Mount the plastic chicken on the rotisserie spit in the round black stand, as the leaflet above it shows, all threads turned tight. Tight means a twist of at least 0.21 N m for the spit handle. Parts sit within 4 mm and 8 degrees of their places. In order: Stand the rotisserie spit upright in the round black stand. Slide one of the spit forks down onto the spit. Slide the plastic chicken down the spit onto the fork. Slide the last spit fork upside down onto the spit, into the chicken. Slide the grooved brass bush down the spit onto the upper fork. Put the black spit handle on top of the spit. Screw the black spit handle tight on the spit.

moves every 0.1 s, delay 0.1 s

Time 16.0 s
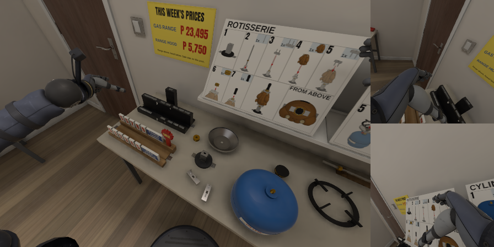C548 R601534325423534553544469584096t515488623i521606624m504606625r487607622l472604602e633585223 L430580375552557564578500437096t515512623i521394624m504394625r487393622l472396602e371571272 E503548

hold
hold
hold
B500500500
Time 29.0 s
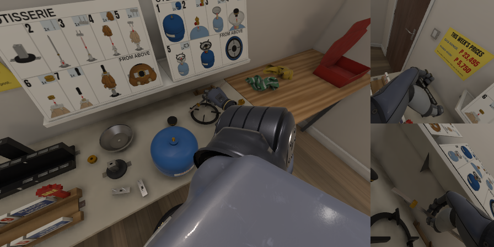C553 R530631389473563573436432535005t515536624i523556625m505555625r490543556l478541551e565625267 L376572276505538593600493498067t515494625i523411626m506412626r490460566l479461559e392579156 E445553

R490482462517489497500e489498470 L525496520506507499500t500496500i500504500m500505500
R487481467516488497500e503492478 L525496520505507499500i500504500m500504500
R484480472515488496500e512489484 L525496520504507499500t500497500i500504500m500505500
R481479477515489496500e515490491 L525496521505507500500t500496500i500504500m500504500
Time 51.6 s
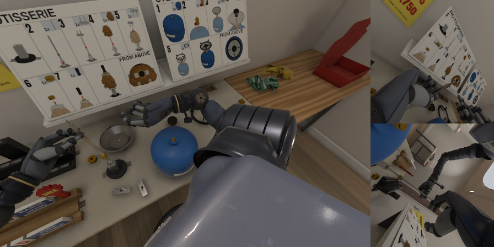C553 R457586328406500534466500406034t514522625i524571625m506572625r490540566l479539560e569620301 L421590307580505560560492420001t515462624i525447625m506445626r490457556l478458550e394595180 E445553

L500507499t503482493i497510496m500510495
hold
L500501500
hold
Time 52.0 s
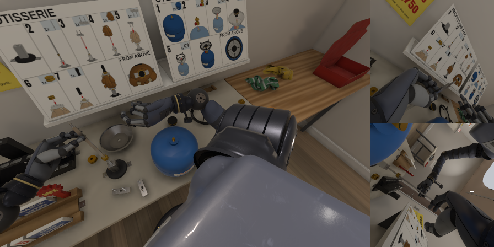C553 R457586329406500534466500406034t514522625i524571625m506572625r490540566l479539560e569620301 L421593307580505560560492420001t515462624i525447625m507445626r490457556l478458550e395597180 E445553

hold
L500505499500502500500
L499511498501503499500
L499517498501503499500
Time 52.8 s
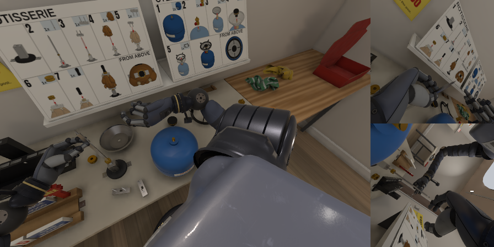C553 R457586329406500534466500406034t514522625i524571625m506572625r490540566l479539560e569620301 L420602306583504556556493418001t516462624i525447625m507445626r490457556l478458550e404608180 E445553

L501512500
L500506500
hold
hold
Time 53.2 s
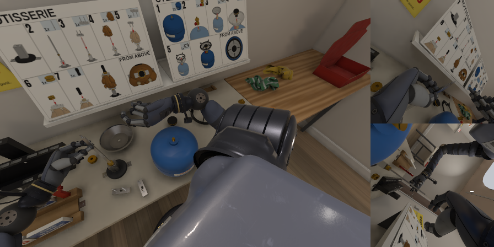C553 R457586329406500534466500406034t514522625i524571625m506572625r490540566l479539560e569620301 L420606307583504556556493418001t516462624i525447625m507445626r490457556l478458550e405610181 E445553

hold
Lt501491497i498505498m499505497
Lt499500500i500501500m500501500
Lt500501500i500498500m500499500
Lt500502500i500497500m500497500
Lt500503500i500496500m500496500
Lt500508500i500491500m500491500r500501502l500501501
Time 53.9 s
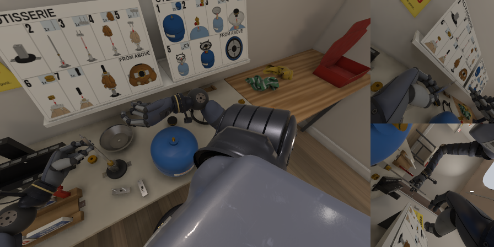C553 R457586329406500534466500406034t514522625i524571625m506572625r490540566l479539560e569620301 L420607307583504556556493418007t516465625i525444626m507442626r490457556l478458550e406610180 E445553

Li499491500r500503503l501502505
Lt499505500m499494500r500502506l500501504
L500500500i499497500r500501504l501502504
Lm499500499l501501504
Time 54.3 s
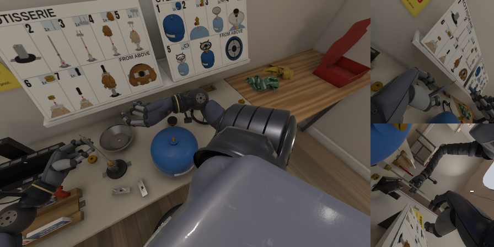C553 R457586329406500534466500406034t514522625i524571625m506572625r490540566l479539560e569620301 L420607307583504556556493418022t515472625i524435626m507434626r490460561l478460555e406610180 E445553

Lr500500502l501501504
Lr500500502
Lr500500502
Lr500500502l500500501
Lr500500502
Lr500500502
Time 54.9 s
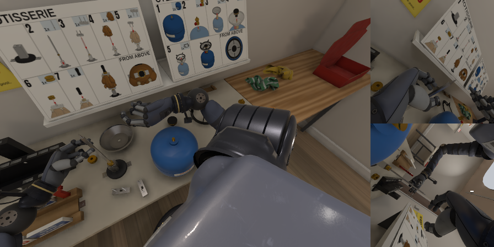C553 R457586329406500534466500406034t514522625i524571625m506572625r490540566l479539560e569620301 L420607307583504556556493418022t515472625i524435626m506435625r490460565l479461559e406610180 E445553

hold
L498500498t500502500i500497500m500497500
L494499496
L491499493t500505500i500495500m500495500
L489500492e498498494
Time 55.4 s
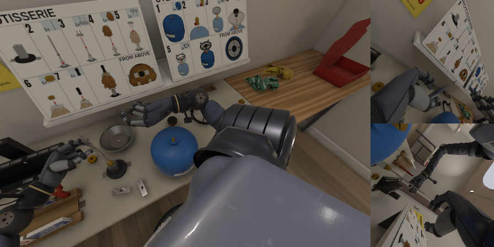C553 R457586329406500534466500406034t514522625i524571625m506572625r490540566l479539560e569620301 L418606305583504556556493418028t515474625i524431626m506432625r490460566l479461559e406610179 E445553

L486500490500501501500t500504500i500497500m500496500e497496492
L483499486499502503500
L487500485498503507500t500502500i500498500
L496501488496505512500
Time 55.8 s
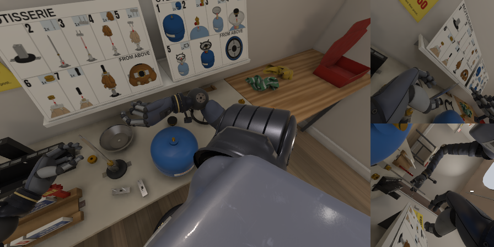C553 R457586329406500534466500406034t514522625i524571625m506572625r490540566l479539560e569620301 L412607300584509554555495416035t515478625i524428626m506428625r490460566l479461559e404607175 E445553

L503503490495506516500t500502500m500499500
L506505491494506517500
L507506491494507517500t500502500i500498500m500498500
L508508490495507517500
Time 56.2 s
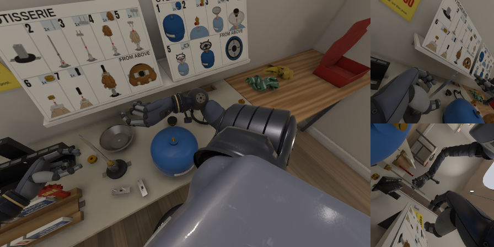C553 R457586329406500534466500406034t514522625i524571625m506572625r490540566l479539560e569620301 L414609295583534545547500412038t515480625i524427626m506427625r490460566l479461559e398600173 E445553

L509510490495507516500t500502500m500498500
L510512491494507516500
L511513493494507516500i499499500m500498500
L512515494494508517500t501501500
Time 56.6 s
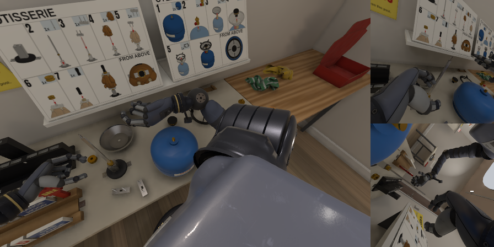C553 R457586329406500534466500406034t514522625i524571625m506572625r490540566l479539560e569620301 L418615291576556533537504407041t514481625i524425626m506425625r490460566l479461559e395595173 E445553

L512518495494508516500t501502500i500498500m500498500
L512520496495508516500
L511523495495508516500t500502500i500498500
L509526494495508516500m500499500
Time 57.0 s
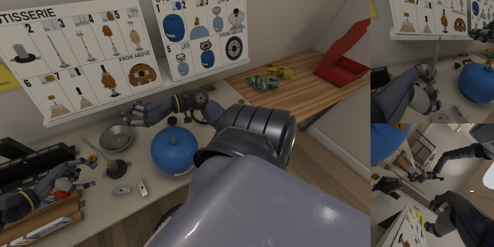C553 R457586329406500534466500406034t514522625i524571625m506572625r490540566l479539560e569620301 L423625288563575519525504403045t515483625i524423626m506423625r490460566l479461559e393593175 E445553

L506530493495509516500
L502533491495509515500e498499505
L499531490495507513500
L497524492497505509500
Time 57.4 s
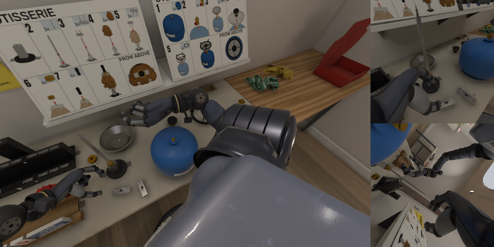C553 R457585329406500534466500406034t514522625i524571625m506572625r490540566l479539560e569620301 L423639284546588506512501401046t515484625i523423626m506422625r490460566l479461559e393593177 E445553

L498514495499503505500
hold
L500501499
hold
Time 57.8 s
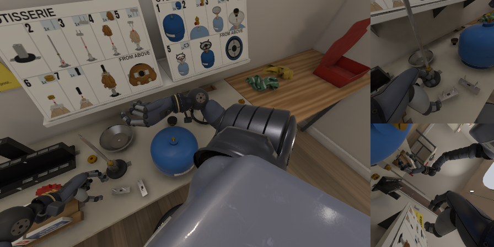C553 R457585329406500534466500406034t514522625i524571625m506572625r490540566l479539560e569620302 L422643282542591504510500400046t515484625i523423626m506422625r490460566l479461559e393593177 E445553

hold
L507509501
L513520502
L517527502499500501500
L518528502m500501500
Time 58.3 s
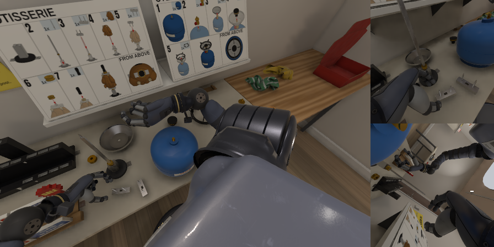C553 R457585329406500534466500406034t514522625i524571625m506572625r490540566l479539560e569620302 L427650283542591504510500400046t515484625i523423626m506422625r490460566l479461559e395597178 E445553

L516523502
L512518501t500499500i500501500m499500500
L509514500t500494499i500503499m500502499
L506511500t500499500i500501500m500501500
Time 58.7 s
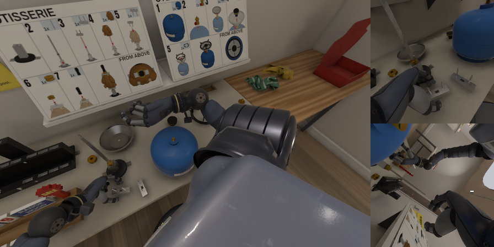C553 R457585329406500534466500406034t514522625i524571625m506572625r490540566l479539560e569620302 L432658283542591504510500400044t515482624i523424625m506423625r490460566l479461559e399602180 E445553

L504506500t500494499i500503500m500503500
Lt500502500i500500501m500500501
L501502500
Lt500498501i500504500m500503501
Li500507500m500504501
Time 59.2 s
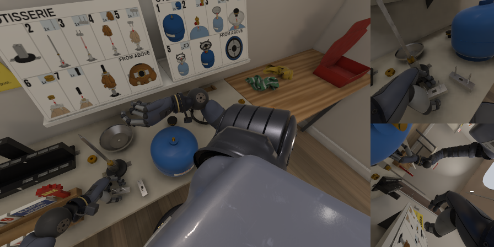C553 R457585329406500534466500406034t514522625i524571625m506572625r490540566l479539560e569620302 L433660284541591504510500400041t515481624i523425626m506426625r490460566l479461559e399603180 E445553

Lt500495500
Lt500494500i500506500m500505501
Lt500494499i500507499m500505500
Lt500495500i500507500m500505500
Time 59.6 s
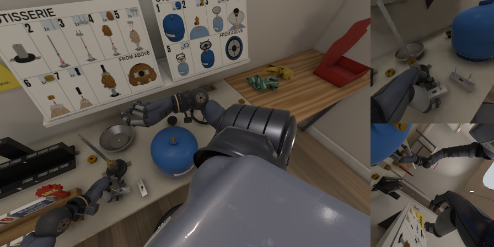C553 R457585329406500534466500406034t514522625i524571625m506572625r490540566l479539560e569620302 L433659284541591505510501400029t515475625i523433626m507429625r490460566l479461559e399603180 E445553

Lt500495500i500506500m500505500
Li500501500m500505500
L500502498t500501500i500500499m500505500
Lm499505500
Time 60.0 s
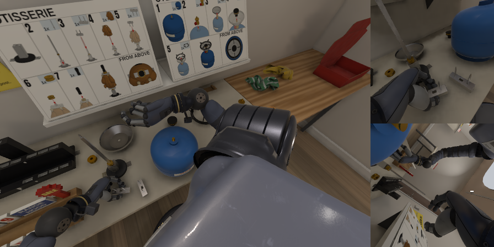C553 R457585329406500534466500406034t514522625i524571625m506572625r490540566l479539560e569620302 L433659284541591504510500400021t515471625i524437626m507435625r490460566l479461559e399603180 E445553

Lm499505500
hold
Lt500497499m499500500
Lt500490498i500503499m500502499r500500499l500500499
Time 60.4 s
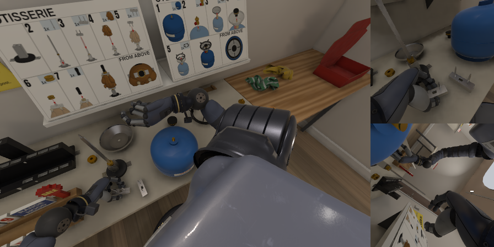C553 R457585329406500534466500406034t514522625i524571625m506572625r490540566l479539560e569620302 L433659284541591504510500400021t515474625i524437625m506439625r490460566l479461559e399603180 E445553

Lt501484496i499506499m500505498r500500497l501500497
Lt501482495i499508498m500507497
Lr500500497
Li499508497m499509497r500500497l501499497
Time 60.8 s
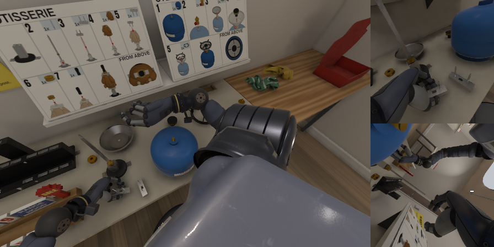C553 R457585329406500534466500406034t514522625i524571625m506572625r490540566l479539560e569620302 L433660284542591504510500400017t515470624i524438625m507438625r490460563l479461557e399603180 E445553

hold
Lt502483495m499508497r500500497
Lr500500497l500500498
L499500499
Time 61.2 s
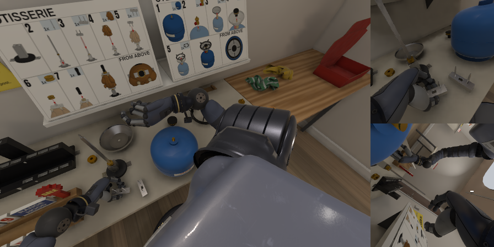C553 R457585329406500534466500406034t514522625i524571625m506572625r490540566l479539560e569620302 L433660284542591504510500400017t515471624i524438625m506438624r490460560l479460554e399603180 E445553

L499493499
L499484500500499500500r499499498l500499499
L497476501500498500500t501488497i499505499m500505499l500499499
L493470502500497500500l500499499
